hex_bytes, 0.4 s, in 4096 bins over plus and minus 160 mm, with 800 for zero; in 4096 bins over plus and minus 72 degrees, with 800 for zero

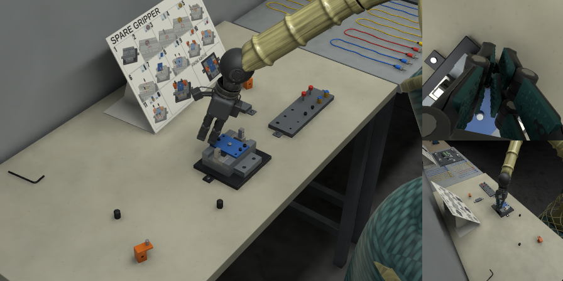R -3 1077 1359, -30 95 5, 19 1 98, 8. Base. Camera 1164, 0 63 78, 100 0 0

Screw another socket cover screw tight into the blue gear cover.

7D48717F16C17FDBFCFFF800800800
